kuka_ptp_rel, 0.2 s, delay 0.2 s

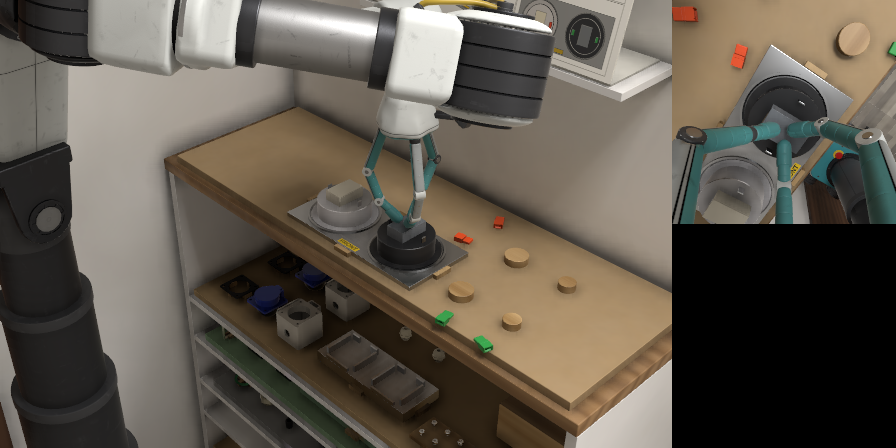R joints 79 54 -103 122 71 -75 -110, 470 -203 941, 2 0 -100, -100 -4 -2, 9, tips 0 -11 198, 9 5 198, -10 6 198. Torso joints 498. Base. Camera -375 -1000 1688, 56 63 -55, 74 -67 -2

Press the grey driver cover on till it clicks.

PTP_REL {A1 0.02, A2 0.10, A3 0.00, A4 0.14, A5 -0.04, A6 -0.01, A7 0.04}
GRIP(0.0)
SET_thumb({thumb_x 0.0, thumb_y 10.9, thumb_z -5.0})
SET_index({index_x -14.0, index_y -7.1, index_z -6.0})
SET_middle({middle_x 14.0, middle_y -7.1, middle_z -6.0})
